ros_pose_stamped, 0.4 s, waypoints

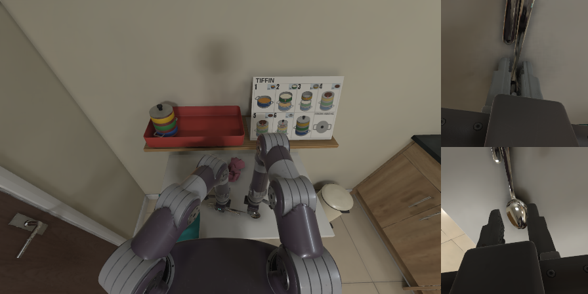R 364 -166 76, 0 0 -100, 97 -24 0, 30. L 392 -9 12, -1 1 -100, -96 29 1, 14. Base. Head 0 48. Camera 22 -2 960, 67 0 -74, 0 -100 0
right_pose: {position: {x: 0.3638, y: -0.1659, z: 0.0762}, orientation: {x: -0.787, y: -0.616, z: 0.001, w: 0.001}}
right_gripper: {position: 0.0305}
left_pose: {position: {x: 0.3924, y: -0.0091, z: 0.0123}, orientation: {x: 0.598, y: -0.802, z: -0.006, w: 0.002}}
left_gripper: {position: 0.0141}
base: {forward: 0.0000, left: 0.0000, turn_left: 0.000}
head: {pan: -0.001, tilt: 0.838}

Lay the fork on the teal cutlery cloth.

right_pose: {position: {x: 0.3641, y: -0.1655, z: 0.0761}, orientation: {x: -0.787, y: -0.616, z: 0.002, w: 0.001}}
left_pose: {position: {x: 0.3959, y: 0.0060, z: 0.0114}, orientation: {x: 0.598, y: -0.802, z: -0.007, w: 0.001}}
left_gripper: {position: 0.0140}
base: {forward: 0.0000, left: 0.0001, turn_left: 0.000}
